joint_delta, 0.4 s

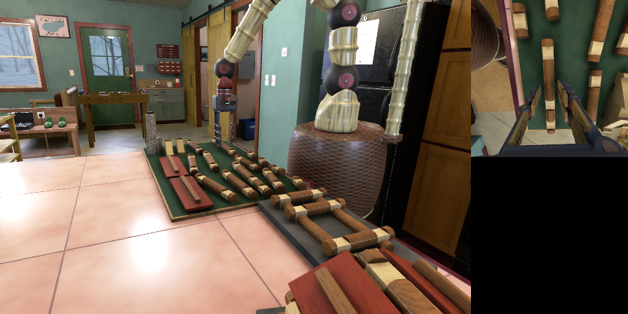R joints 46 4 36 109 0 31 63, 339 -319 56, 0 0 -100, 95 -32 0, 39. Torso joints 293. Camera 1075 524 331, -66 -69 -30, -73 68 1

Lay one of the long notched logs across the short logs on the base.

R500518513494500476500461
